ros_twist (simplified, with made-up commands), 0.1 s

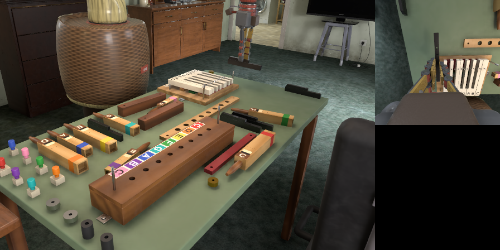R 605 94 143, -1 1 -100, -25 -97 -1, 10. Base. Camera 853 -1209 468, -31 84 -44, 93 36 3

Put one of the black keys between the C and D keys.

twist: {linear: {x: -0.276, y: -0.043, z: -0.028}, angular: {x: -0.02, y: 0.08, z: -0.02}}
gripper: {position: 0.006}
cmd_vel: {linear: {x: 0.000, y: 0.000}, angular: {z: 0.00}}
